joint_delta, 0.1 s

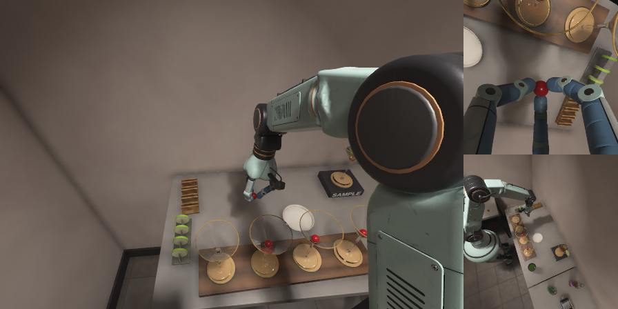R joints -9 21 101 8 58 -76, 452 105 233, -10 12 -99, 18 98 10, 16, tips 0 -16 146, 15 8 146, -14 8 146. Torso joints 311. Base. Camera 53 204 751, 75 -6 -66, -8 -100 0

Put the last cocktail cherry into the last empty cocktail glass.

R444434558467491540485t500504498i495497498m505498498
